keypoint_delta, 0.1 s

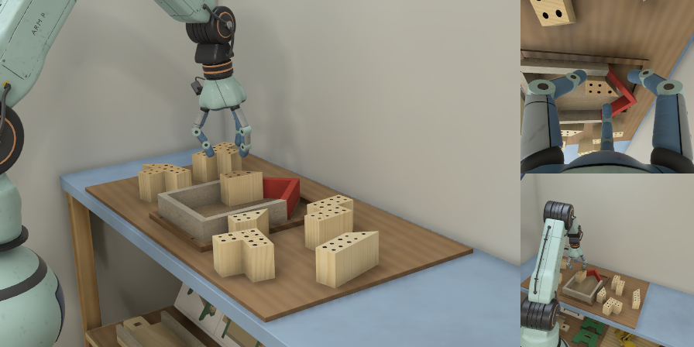R -78 449 1585, 10 99 5, 98 -11 14, 68, tips 0 -42 147, 36 21 146, -36 21 146. Base. Camera 576, -1 31 95, 100 4 0

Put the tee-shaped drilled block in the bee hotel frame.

R479506502528500562534475536t500500500i501500500m499500500 B500500500
